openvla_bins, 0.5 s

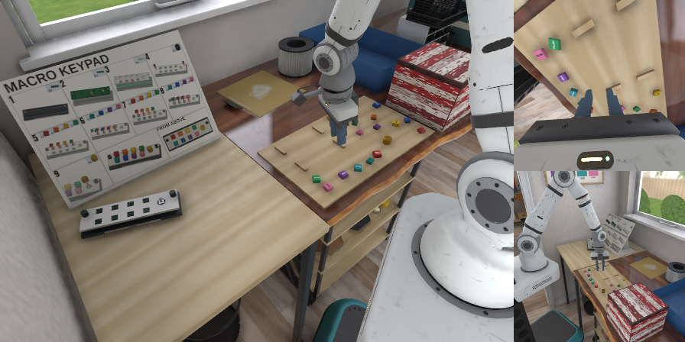R 203 -88 804, 21 66 72, -27 -67 69, 26. Base. Camera 577, -4 -72 -70

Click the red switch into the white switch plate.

222 104 148 130 134 123 59 128 128 128
